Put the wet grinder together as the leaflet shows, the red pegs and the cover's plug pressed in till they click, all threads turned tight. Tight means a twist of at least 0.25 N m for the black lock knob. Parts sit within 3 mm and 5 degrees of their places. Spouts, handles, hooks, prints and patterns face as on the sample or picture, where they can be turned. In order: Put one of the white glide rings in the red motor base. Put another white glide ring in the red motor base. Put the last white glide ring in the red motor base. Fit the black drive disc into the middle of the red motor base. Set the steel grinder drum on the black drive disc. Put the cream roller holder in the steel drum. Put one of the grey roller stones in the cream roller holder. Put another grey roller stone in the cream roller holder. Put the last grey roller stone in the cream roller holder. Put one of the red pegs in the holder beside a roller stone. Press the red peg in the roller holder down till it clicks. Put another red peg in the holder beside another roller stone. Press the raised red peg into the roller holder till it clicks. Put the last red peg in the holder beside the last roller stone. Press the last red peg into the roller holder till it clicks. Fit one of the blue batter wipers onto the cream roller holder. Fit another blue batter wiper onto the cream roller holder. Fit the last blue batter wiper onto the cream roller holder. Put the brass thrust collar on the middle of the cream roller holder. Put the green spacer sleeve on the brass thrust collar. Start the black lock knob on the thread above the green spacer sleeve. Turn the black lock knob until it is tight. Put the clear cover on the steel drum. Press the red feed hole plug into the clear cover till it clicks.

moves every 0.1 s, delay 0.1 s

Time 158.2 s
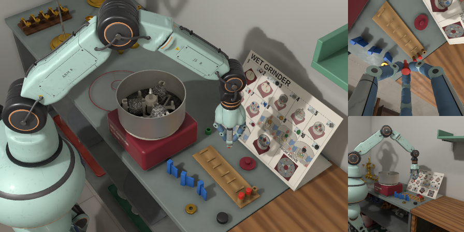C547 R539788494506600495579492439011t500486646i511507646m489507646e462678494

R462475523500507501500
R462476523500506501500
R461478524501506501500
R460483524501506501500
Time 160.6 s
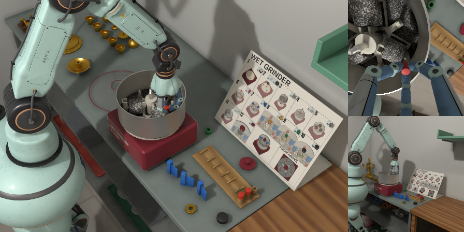C547 R492786524501600501559500419011t500486646i511507646m489507646e434660503

R500512500
R500512500
hold
hold
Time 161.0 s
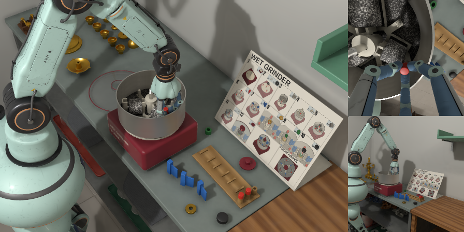C547 R492789524500600501558501419011t500484647i511505645m489505645e436661503

Rt500518491i481491488m519491488
Rt500506498i493497497m507497497
Rt500499500i501501500m499501500
Rt500497499i503502500m497502500
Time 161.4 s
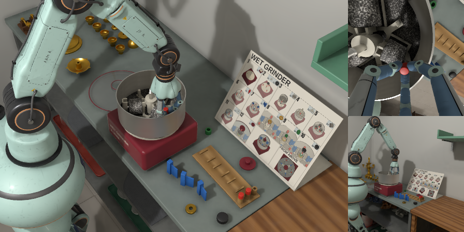C547 R492789524501600501558501419012t500483647i511504645m489504645e436661504

hold
hold
Rm497503501
R501500499499500500500i503504501m497504501
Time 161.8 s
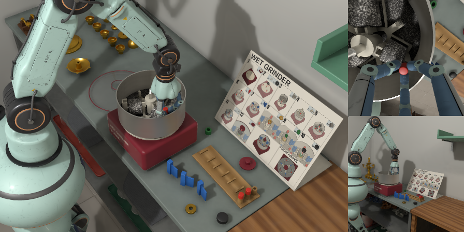C547 R492789524500600501558501419015t500479647i512503644m488503644e437661504

R500496500498500499500i503505501m496505501
R500490500498500499500i503505501m497505501
R500486499t500501500i503505501m498504501
R500485499501500501500
